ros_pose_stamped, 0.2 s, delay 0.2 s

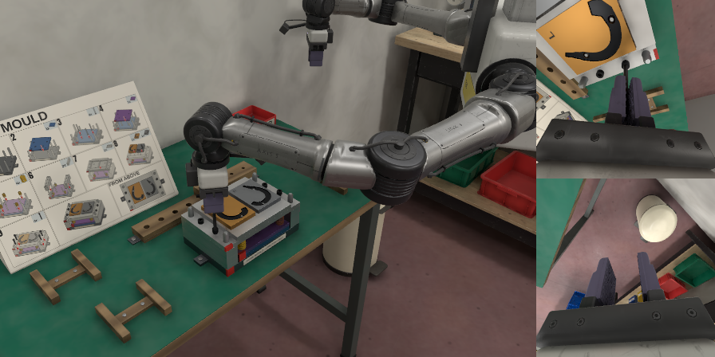R 522 -217 187, 0 0 -100, 27 -96 0, 31. L 607 530 155, 1 0 -100, -40 92 0, 6. Base. Camera 321 1276 754, 19 -81 -56, -97 -23 1
right_pose: {position: {x: 0.5215, y: -0.2170, z: 0.1874}, orientation: {x: -0.991, y: -0.134, z: 0.000, w: 0.001}}
right_gripper: {position: 0.0307}
left_pose: {position: {x: 0.6067, y: 0.5299, z: 0.1549}, orientation: {x: -0.202, y: 0.979, z: 0.000, w: 0.006}}
left_gripper: {position: 0.0056}
base: {forward: 0.0000, left: 0.0000, turn_left: 0.000}

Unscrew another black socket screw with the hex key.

right_pose: {position: {x: 0.5213, y: -0.2171, z: 0.1873}, orientation: {x: -0.991, y: -0.134, z: 0.001, w: 0.001}}
left_pose: {position: {x: 0.6069, y: 0.5294, z: 0.1539}, orientation: {x: -0.455, y: 0.890, z: 0.001, w: 0.006}}
left_gripper: {position: 0.0001}
base: {forward: -0.0001, left: 0.0000, turn_left: 0.000}
